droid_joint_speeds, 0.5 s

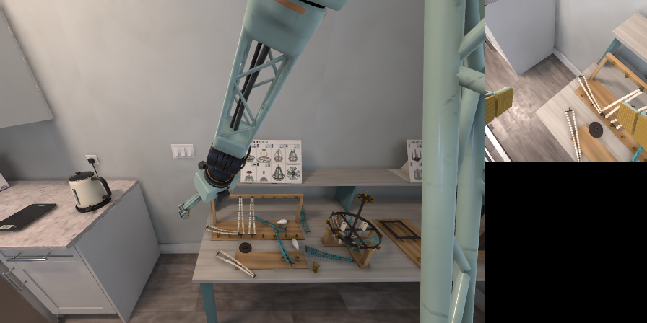R joints -30 13 131 39 5 131, 611 352 430, 43 31 -85, 64 -77 5, 176. Torso joints 166. Base. Camera 72 209 881, 91 -1 -42, -1 -100 0

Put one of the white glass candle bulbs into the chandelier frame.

[0.38, -0.12, 0.10, 0.15, 0.23, -0.39, 0.00, 0.000, 0.000, 0.000, 0.000]
